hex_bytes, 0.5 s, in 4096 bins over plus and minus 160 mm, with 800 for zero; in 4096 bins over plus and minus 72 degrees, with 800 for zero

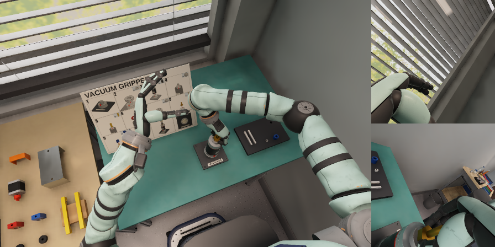R 153 772 326, 0 100 0, 72 0 -70, 20, tips 13 21 104, 18 54 105, 3 54 106. L -10 414 279, 86 -12 49, 50 31 -81, 81, tips 13 10 103, 18 -89 104, 3 -89 105. Base. Camera 953, 4 90 44, 100 -4 0

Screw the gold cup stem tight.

7F680B7FD7FD8019D9F1A8008427E58017D57F87FD7E07F47FC7FA7FB800800800000800800800800800800800800800800800800
